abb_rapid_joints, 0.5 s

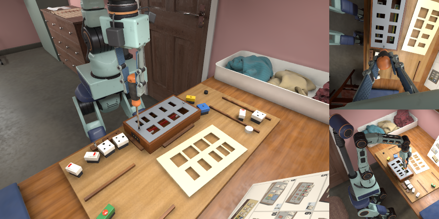R joints -1 -1 -8 117 0 64 -126, 386 -41 1016, 0 0 -100, 87 50 0, 30. Torso joints 282. Base. Camera 802 -225 1278, -65 45 -61, 58 82 -1
MoveAbsJ [-1.1,-1.0,-7.7,116.8,-0.1,64.1,-126.2], vmax, fine, tool0;
g_MoveTo 30.5;
Set_torso [282.1];
Set_base [0.0,0.0,0.0];

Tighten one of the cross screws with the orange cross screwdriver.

MoveAbsJ [-0.2,-1.0,-7.0,117.2,-0.1,63.7,-61.6], vmax, fine, tool0;
g_MoveTo 21.2;
Set_base [-0.1,-0.2,0.0];
